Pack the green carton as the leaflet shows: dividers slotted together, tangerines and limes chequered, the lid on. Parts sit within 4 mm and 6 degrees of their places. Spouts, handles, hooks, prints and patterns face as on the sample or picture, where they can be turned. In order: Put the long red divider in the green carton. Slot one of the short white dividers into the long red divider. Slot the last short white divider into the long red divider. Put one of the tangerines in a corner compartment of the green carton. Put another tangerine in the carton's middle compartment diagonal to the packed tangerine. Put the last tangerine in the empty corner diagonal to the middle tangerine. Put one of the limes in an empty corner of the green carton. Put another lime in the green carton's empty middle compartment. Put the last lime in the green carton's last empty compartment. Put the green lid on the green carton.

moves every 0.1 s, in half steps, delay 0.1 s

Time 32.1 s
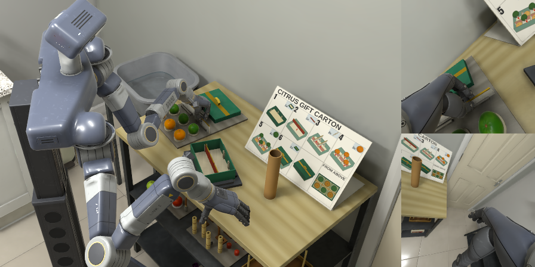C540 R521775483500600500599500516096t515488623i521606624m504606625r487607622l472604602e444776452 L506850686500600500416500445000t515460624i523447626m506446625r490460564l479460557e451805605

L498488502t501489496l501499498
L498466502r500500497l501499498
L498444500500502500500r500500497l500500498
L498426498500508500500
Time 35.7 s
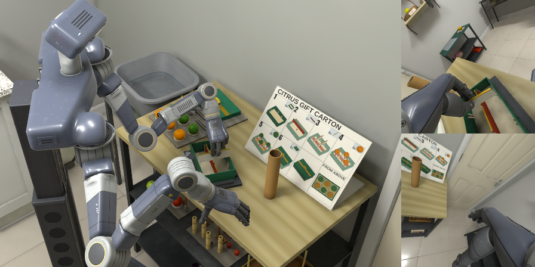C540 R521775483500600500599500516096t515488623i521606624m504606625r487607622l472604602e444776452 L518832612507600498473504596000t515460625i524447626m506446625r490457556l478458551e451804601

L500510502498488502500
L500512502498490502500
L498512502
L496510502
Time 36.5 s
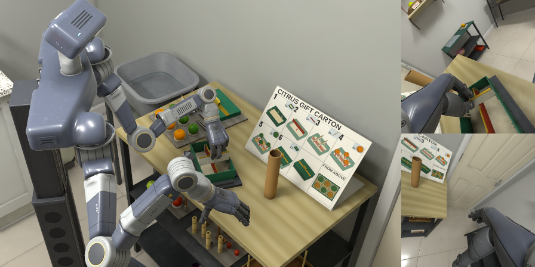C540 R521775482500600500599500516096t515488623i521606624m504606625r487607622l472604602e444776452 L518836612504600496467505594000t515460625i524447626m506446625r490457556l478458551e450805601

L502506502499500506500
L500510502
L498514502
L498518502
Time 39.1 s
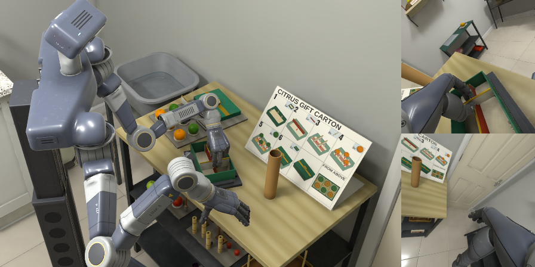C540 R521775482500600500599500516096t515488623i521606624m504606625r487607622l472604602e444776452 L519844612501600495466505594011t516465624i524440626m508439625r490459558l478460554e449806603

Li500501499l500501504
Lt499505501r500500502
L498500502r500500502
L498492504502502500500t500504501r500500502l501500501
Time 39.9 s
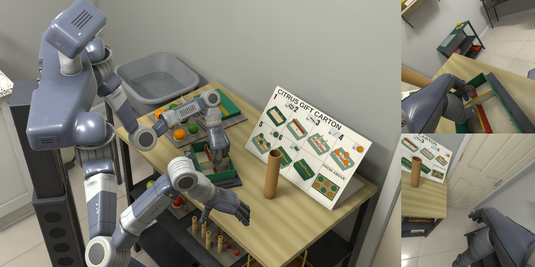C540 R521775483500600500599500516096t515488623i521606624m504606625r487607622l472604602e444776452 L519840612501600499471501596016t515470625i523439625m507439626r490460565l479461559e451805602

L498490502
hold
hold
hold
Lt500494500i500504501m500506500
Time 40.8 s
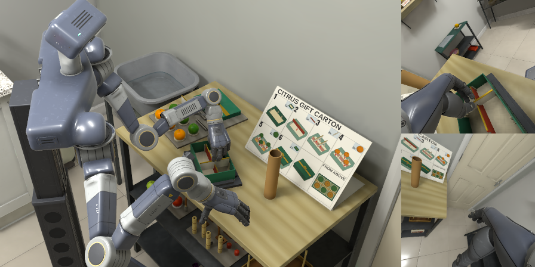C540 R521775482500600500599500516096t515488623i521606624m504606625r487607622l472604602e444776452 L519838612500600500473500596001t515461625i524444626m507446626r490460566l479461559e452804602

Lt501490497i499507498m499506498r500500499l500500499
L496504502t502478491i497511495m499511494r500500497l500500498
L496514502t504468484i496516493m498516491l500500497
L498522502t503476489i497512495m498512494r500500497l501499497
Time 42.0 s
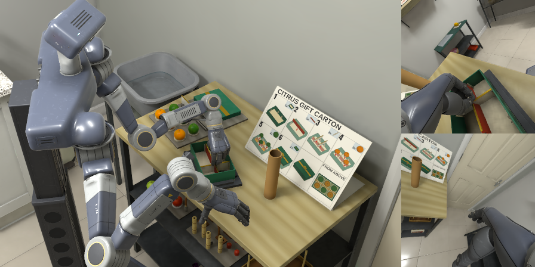C540 R521775482500600500599500516096t515488623i521606624m504606625r487607622l472604602e444776452 L519845612501600500472500596000t516452623i524447626m505454623r491459558l479460553e451805603

L496490504t500499499i499502499m500500501r500500501l500500501
L495458506502496502500t500499500i500501500m500501500r501500499l500500499
L494438519500488500500t499508501i500494500m500491501r500500502l500501501
L486446543500474500500t499512501i500492500m501487501r500500503l500500502
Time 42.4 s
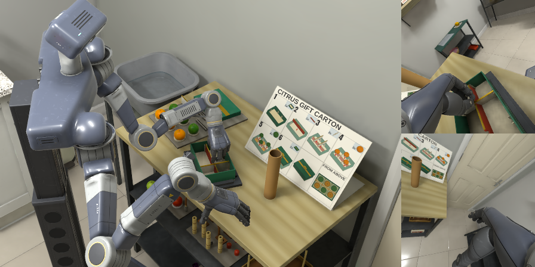C540 R522776483499600500599500516096t515488623i521606624m504606625r487607622l472604602e444776452 L519839613500600500470500595000t517454623i525446626m505454623r491459559l478459553e451805603

L478468562500466500500m501487502r499500504l500500502e500500502
L474488574500464500500t499509501i499497500r500499503l500500502e497504506
L476498580500462500500m500497501r500500502e497506512
L478500580500462500500m500498500r500500502l500500502
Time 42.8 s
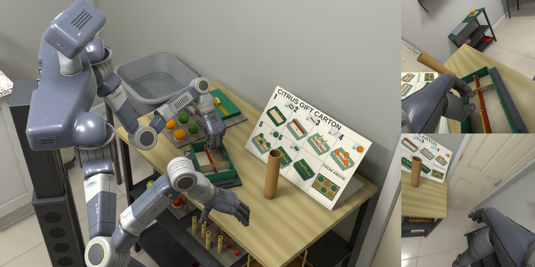C540 R521775482500600500599500516096t515488623i521606624m504606625r487607622l472604602e444776452 L514833627500600500447500585011t515466624i524439626m506441625r490459563l478460556e451805603

L478500578500464500500m500499500
L476502578500464500500r500500502l500500502
L476502578500464500500r500501501
L476500580500464500500r500501501e511496515
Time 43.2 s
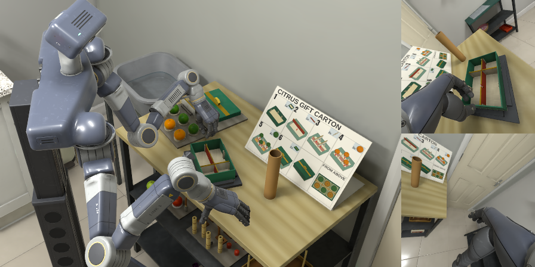C540 R521775483500600500599500516096t515488623i521606624m504606625r487607622l472604602e444776452 L510833645500600500425500566013t516467624i523439626m506439625r490459565l478460558e451806607

L476500580500464500500l501501501e513494515
L478500578502462500500e512496517
L478500578502464500500e512496519
L476500578500464500500e514494524
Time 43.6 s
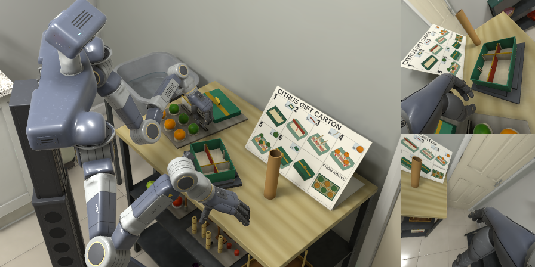C540 R521775483500600500599500516096t515488623i521606624m504606625r487607622l472604602e444776452 L506834660500600500411500545013t516467624i523439626m506439625r490460566l479461559e453806611

L476502578500464500500e516492524
L476502578500464500500e518492524
L476500578500462500500e517490526
L478498578502462500500e515490526
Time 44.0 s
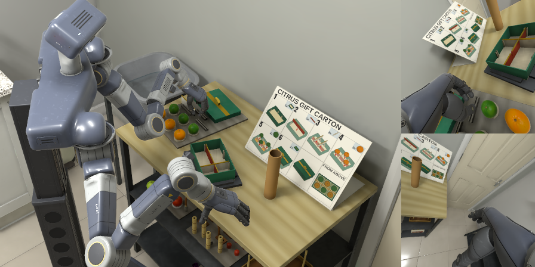C540 R521775483500600500599500516096t515488623i521606624m504606625r487607622l472604602e444776452 L500834679500600499401500515013t516467624i523439626m506439625r490460566l479461559e456804617

L476500578502464500500e515488528
L476502578500464498500e517486530
L476500578500464498500
L476500578502464500500
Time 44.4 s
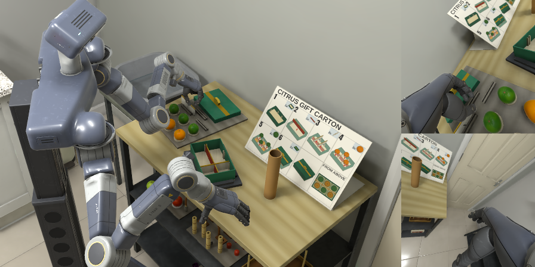C540 R521775483500600500599500516096t515488623i521606624m504606625r487607622l472604602e444776452 L495834697501600499401500486013t516467624i523439626m506439625r490460566l479461559e460801623

L478504578502462500500
L478510576500462500500
L482524558500466500500e508490519
L489542533502472500500e498502496
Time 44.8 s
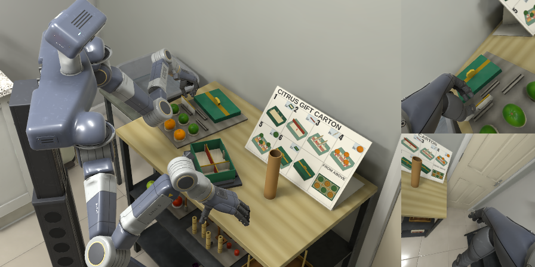C540 R521775483500600500599500516096t515488623i521606624m504606625r487607622l472604602e444776452 L491836714500600499409500459013t516467624i523439626m506439625r490460566l479461559e463798631

L495540512502482500500e493510487
L496520502502492500500
hold
hold
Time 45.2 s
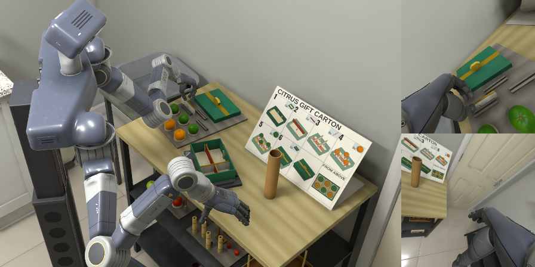C540 R521775483500600500599500516096t515488623i521606624m504606625r487607622l472604602e444776452 L490842717500600500414500448013t516467624i523439626m506439625r490460566l479461559e462799631

L498500500500500500500
L500510500
L500528498
L498536498
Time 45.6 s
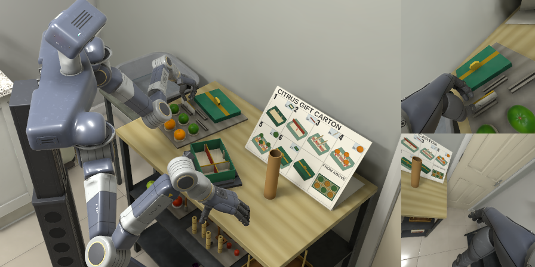C540 R521775483500600500599500516096t515488623i521606624m504606625r487607622l472604602e444776452 L490843717500600500415500448013t516467624i523439626m506439625r490460566l479461559e462799630

L498532500
L498520502
L498508500
hold
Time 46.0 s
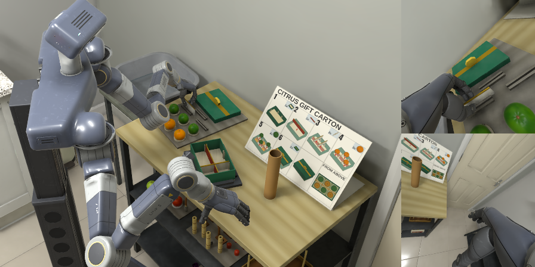C540 R521775483500600500599500516096t515488623i521606624m504606625r487607622l472604602e444776452 L490850716500600500414500448013t516467624i523439626m506439625r490460566l479461559e460801630

hold
Lt499495500i500506500m500504500
hold
Lt500495500i500507499m500505500
Lt500495500i500507499m500505500
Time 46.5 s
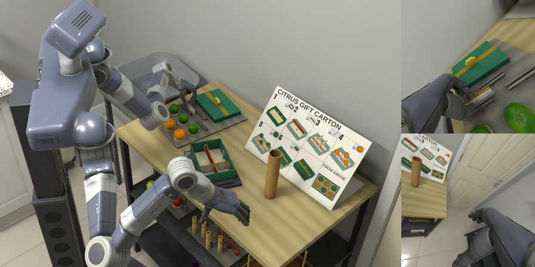C540 R521775483500600500599500516096t515488623i521606624m504606625r487607622l472604602e444776452 L490850716500600500414500448006t515464625i524443626m506442625r490460566l479461559e460801630

Lt500495500m500505500
Lt500500499i500501500m500505500
L498496500t501495498i499502499m500501499
L498480500t501490496i499504498m500502498r500500498l500500498
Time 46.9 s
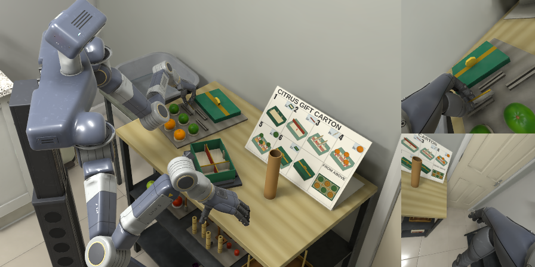C540 R521775483500600500599500516096t515488623i521606624m504606625r487607622l472604602e444776452 L490850716500600500414500448000t515462625i524447626m506446626r490460566l479461559e460801630

L498458502t501486495i498506497m500502497r500500497
L498434500500504500500m500504498l501500497e521478508
L499420494500510500500r500500497e525474511
L504426480500522500500t502490497m499505498r500500497l501499498
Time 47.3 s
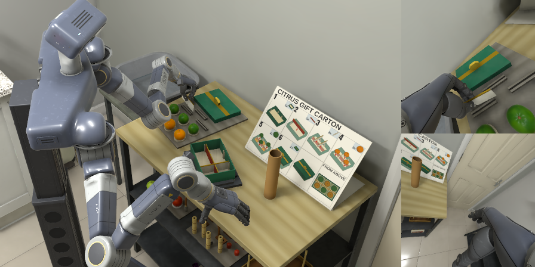C540 R521775483500600500599500516096t515488623i521606624m504606625r487607622l472604602e444776452 L490841716500600501414500449000t515460624i523447625m507446625r490460563l479461557e462799630

L505444466500532500500i499506498l501500498
L511464453500536500500r500500497l500500498
L514482441500536500500
L515494435500536500500r500499497l500500498
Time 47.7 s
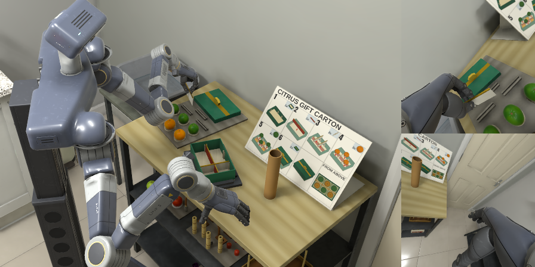C540 R521775483500600500599500516096t515488623i521606624m504606625r487607622l472604602e444776452 L492829709500600501405501469000t515460624i524447625m506446625r490460561l479460555e464797631

L515500435500536498500e493510473
L517500435500536498500e493508473
L515500435500536500500r499499498l500499499e490510477
L514500437500536500500e488512477
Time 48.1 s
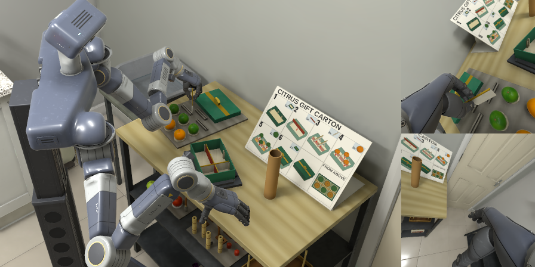C540 R521775483500600500599500516096t515488623i521606624m504606625r487607622l472604602e444776452 L496828694501600502400501496000t515460624i524447625m506446625r490459558l479460553e462800625

L514500437500536498500e488510479
L515500435500536498500r500498499l500499499e488510479
L517502435500536498500e488508479
L514502437500536498500e490506481
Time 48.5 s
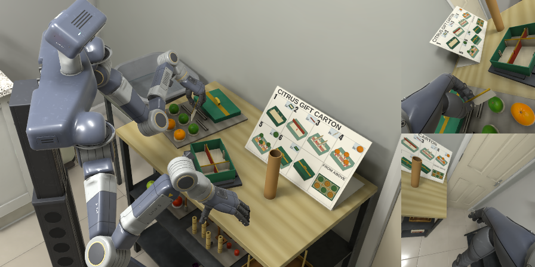C540 R521775483500600500599500516096t515488623i521606624m504606625r487607622l472604602e444776452 L499828682502600503402502521000t515460624i524447625m506446625r490459557l478459552e459802620

L514500437500538498500
L515500435500536498500
L515500435500536500500
L514500437500536500500
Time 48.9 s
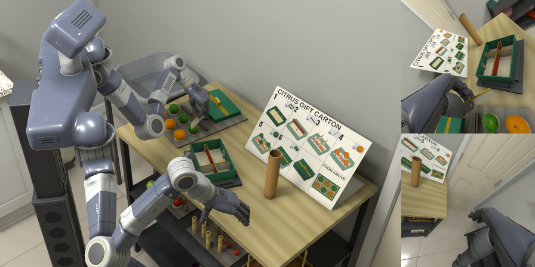C540 R521775483500600500599500516096t515488623i521606624m504606625r487607622l472604602e444776452 L504828665505600503414503551000t515460624i524447625m506446625r490457556l478459551e456804615

L516500437498536498500
L516500437498536498500e500498484
L514500437500536498500e502498482
L514500437500536498500e500498484
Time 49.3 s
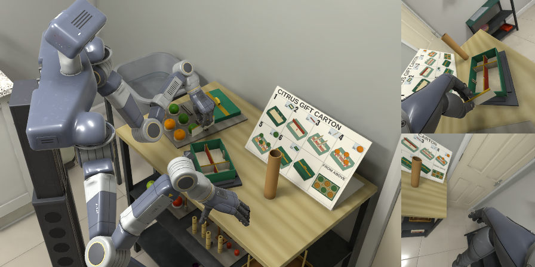C540 R521775483500600500599500516096t515488623i521606624m504606625r487607622l472604602e444776452 L508828650506600501431503573000t515460624i524447625m506446625r490457556l478459551e454805612

L515500435498536498500
L516500437498536498500
L514502439498536498500
L511510451500532498500
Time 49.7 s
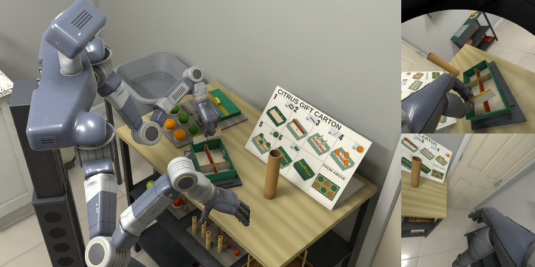C540 R521775482500600500599500516096t515488623i521606624m504606625r487607622l472604602e444776452 L512829636507600499455504589000t515460624i524447625m506446625r490457556l478459551e454805609

L507518467500524498500
L502514484498514500500
L498506496
L498500502
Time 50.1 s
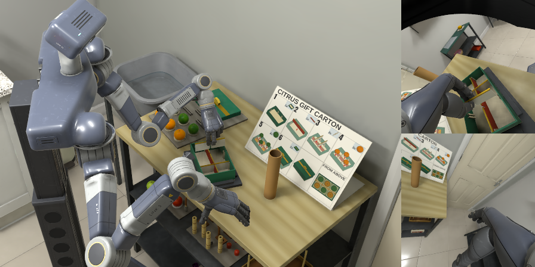C540 R521775482500600500599500516096t515488623i521606624m504606625r487607622l472604602e444776452 L514831627507600498472504596000t515460624i524447625m506446625r490457556l478459551e454805608

hold
L498500502500498500500
L498504504498492500500
L498508504496488500500
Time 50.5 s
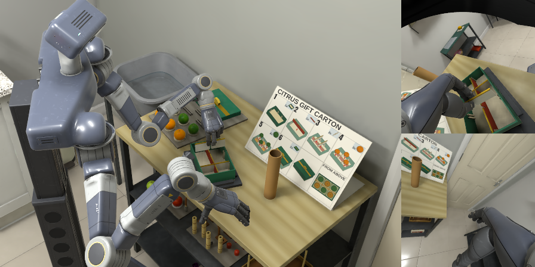C540 R521775483500600500599500516096t515488623i521606624m504606625r487607622l472604602e444776452 L514832627507600498471504596000t515460624i524447625m506446625r490457556l478459551e454805608

L498512504496492500500
L496512502
L494510501
L496506502500500502500
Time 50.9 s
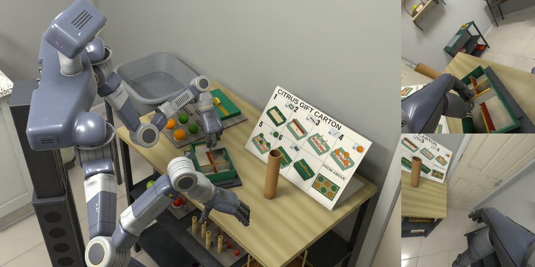C540 R521775483500600500599500516096t515488623i521606624m504606625r487607622l472604602e444776452 L514834627507600496467506594000t515460624i524447625m506446625r490457556l478459551e452806608

L498504502499500506500
L502504502497500508500
L502506504497500506500
L502506504498500504500
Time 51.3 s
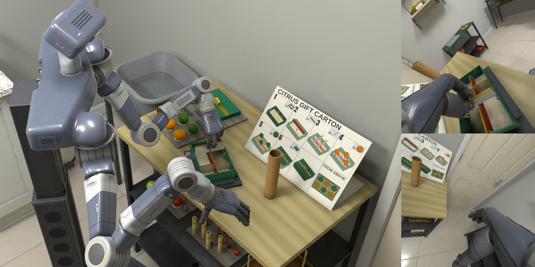C540 R521775482500600500599500516096t515488623i521606624m504606625r487607622l472604602e444776452 L514836627503600495466506594000t515460624i524447625m506446625r490457556l478459551e453805608

L502510502
L498514500
L496518502
L498520502500500500500
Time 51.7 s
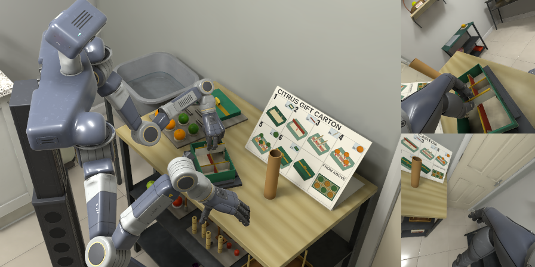C540 R521775483500600500599500516096t515488623i521606624m504606625r487607622l472604602e444776452 L514839628502600494466506594000t515460624i524447625m506446625r490457556l478459551e453805609

L498512502
hold
hold
L498512502498500498500t501484494i498509496m500509495
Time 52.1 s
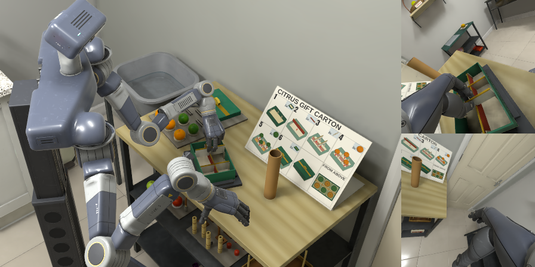C540 R521775482500600500599500516096t515488623i521606624m504606625r487607622l472604602e444776452 L515840628502600494466506594000t515460624i524447625m506446625r490457556l478459551e453805609

L496520502t502477490i497512494m499512493
L496520504498500498500i497512495
L496514502t503477490
L498510502
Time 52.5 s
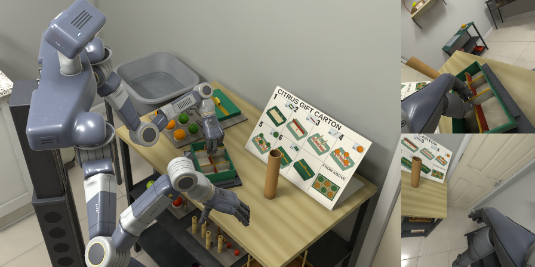C540 R521775483500600500599500516096t515488623i521606624m504606625r487607622l472604602e444776452 L514843628503600493466508594000t514460624i524448625m505447624r490457556l478459551e452806609

L498506502
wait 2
Lt502488496i498506498m500506498
L498502502t501500500i500501500m500501500
Lt500502500i500499500m500499500
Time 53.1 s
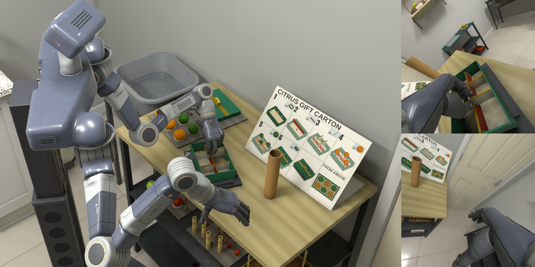C540 R521775482500600500599500516096t515488623i521606624m504606625r487607622l472604602e444776452 L514844628503600493466508594000t514460624i524448625m505447624r490457556l478459551e451806610

Lt500503500i500497500m500497500
Lt500503500i500495500m500496500
Lt500505500i500493500m500495500r500501502l500501501
Lt500507501r500503503l501503503
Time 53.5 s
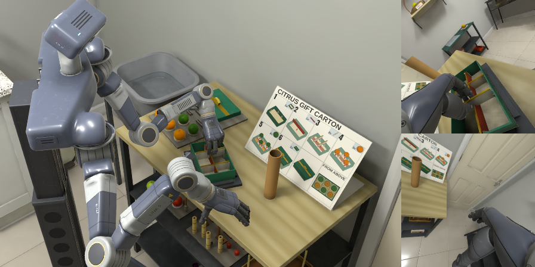C540 R521775482500600500599500516096t515488623i521606624m504606625r487607622l472604602e444776452 L515844627503600493466508594002t515461624i524446625m505444625r490457556l478459551e451806610

Lt500508501m501498500r500502506l501502505
Lt500507501r500501504l501501503
Lt501507501l500500502
Lt501506501m500499500r500500502l500500502
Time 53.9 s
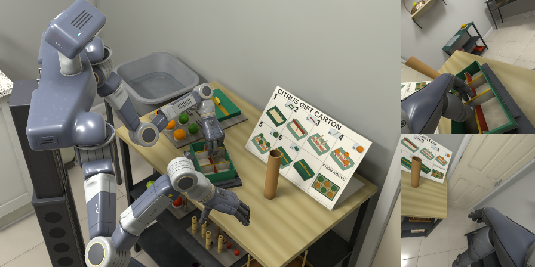C540 R521775482500600500599500516096t515488623i521606624m504606625r487607622l472604602e444776452 L515844627503600493467508594011t515466624i524440626m506440625r490459561l479461555e451806609

L498500504l501501502
L498494504502502502500r500500502l501500502
L498484502506504503500t500504501r500500502l501500502
L498474500510506503500t499499501r500500502
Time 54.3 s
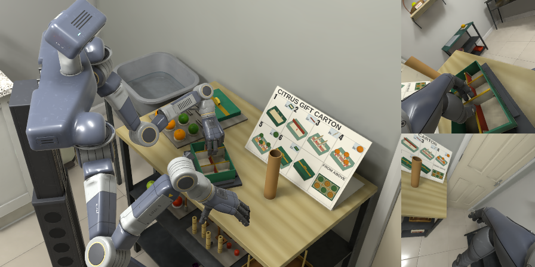C540 R521775483500600500599500516096t515488623i521606624m504606625r487607622l472604602e444776452 L514843628503600493467507594016t516470624i524439626m506439625r490459563l479462558e452806610

L496472500510508503500t499496500r500500502
L498480500508506503500l500499501
L498490502
hold
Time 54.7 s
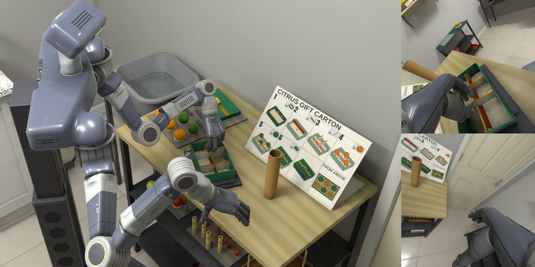C540 R521775482500600500599500516096t515488623i521606624m504606625r487607622l472604602e444776452 L514838628500600500471500596014t515468625i524439626m506439625r490459565l479461559e453805609

hold
hold
Lt500494500i500506500m500504500
hold
Lt500494500i499506500m500504501
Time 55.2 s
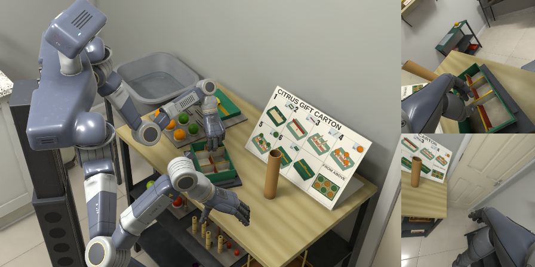C540 R521775483500600500599500516096t515488623i521606624m504606625r487607622l472604602e444776452 L514838628500600500472500596012t515467625i524440626m506440625r490459566l479461560e454805609

Lt500494499i499506499m500504500
Lt500495500i500505500m500505500
Lt500496500m500506500
Lt501495499i499502499m500502499
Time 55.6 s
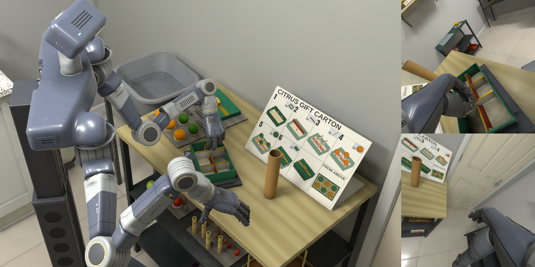C540 R521775483500600500599500516096t515488623i521606624m504606625r487607622l472604602e444776452 L514838628500600500472500596000t515459624i524448626m506446625r490459566l479461560e454805609

Lt502484494i497509496m500507496r500500498l500500498
L498506502t502483494m500507496r500500497
L498514502t501490496i499505498m500504498l501500497e500498496
L498522502t501497499i500502499m500501500r500500497l501499497
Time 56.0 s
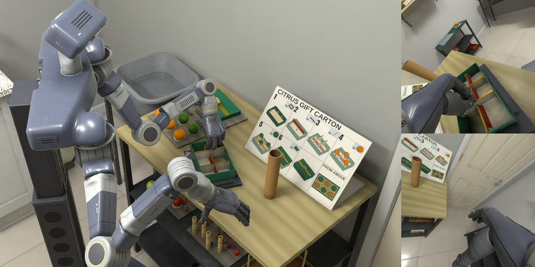C540 R521775483500600500599500516096t515488623i521606624m504606625r487607622l472604602e444776452 L515839628500600500472500596000t515456624i523449625m507449624r490459564l479461558e453805609

L498524500t501491497i499505498m499504498r500500497
L496528502t501489496i498506498m499505498l500500498
L496526504t501493498i499505499m499503499r500499499l500500499
L498522504m500503499r500499500l500500501
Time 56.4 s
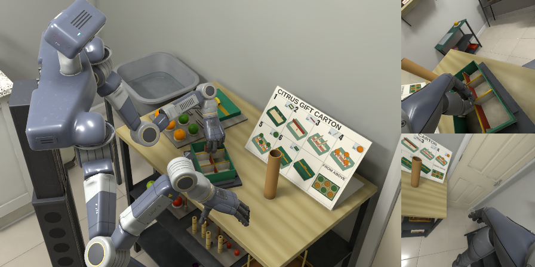C540 R521775482500600500599500516096t515488623i521606624m504606625r487607622l472604602e444776452 L515843627500600500472500596000t515456624i524449625m506448625r490459561l479460555e453805609

Lr500500501
L496514502r500500502
hold
Lt500496499i499502499m500502499
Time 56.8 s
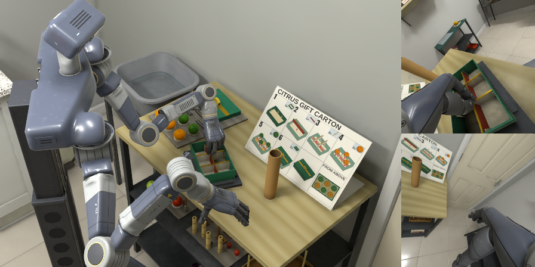C540 R521775482500600500599500516096t515488623i521606624m504606625r487607622l472604602e444776452 L515844627501600500472500596000t515456624i524450626m506448625r490459562l479460556e452806609

L496502504r500500501l500501501
L496482504t501495498m500503499
L498460502
L496444502i499501499
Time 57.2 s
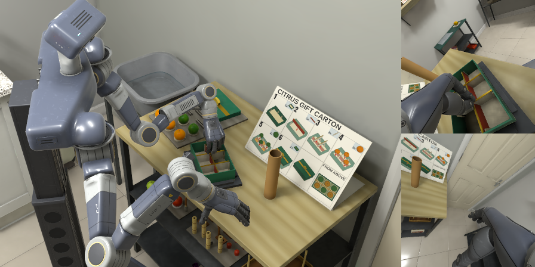C540 R521776483500600500599500516096t515488623i521606624m504606625r487607622l472604602e444776452 L515843628500600500472500596000t514457625i524451625m506448625r490459563l479461557e453806609

L496448502t501492498
L498462502t501491497i499502499m499503498e507498515
L498480502t502489496i499503498m499504498r500500499e498506520
L498494502l500499499
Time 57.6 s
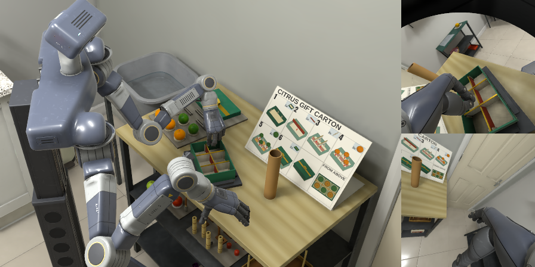C540 R521775482500600500599500516096t515488623i521606624m504606625r487607622l472604602e444776452 L515833628500600501472500596000t514458625i523452625m507449625r490459563l479461557e455804610

Lt502487496m500505498
Lt502492498i500501499m500502499r499500497l501499498
Lt501497499i500499500m501500500l501499498
Lt501498499i501498500m500499500r500500499l500500499
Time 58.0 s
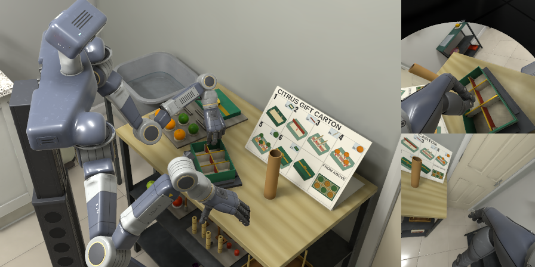C540 R521775483500600500599500516096t515488623i521606624m504606625r487607622l472604602e444776452 L515831628500600500472500596000t514457625i523452625m506449625r490459562l478460556e454805611

Lr500500502l500501502
Lm499501499r500500503
hold
hold
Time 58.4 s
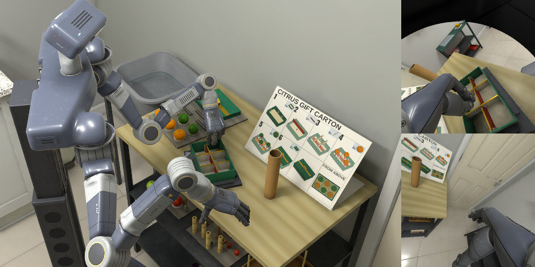C540 R521775482500600500599500516096t515488623i521606624m504606625r487607622l472604602e444776452 L515831628500600500472500596000t514458625i524452625m506448625r490459562l478460556e454805611

Lt500496498m500501500
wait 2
Lm500502499
Lt501495499r500500499l501500499
Lt501497499i501496501
Lt500509502i502483504m500506494
Lt499524503i500463504m499513475r500500501
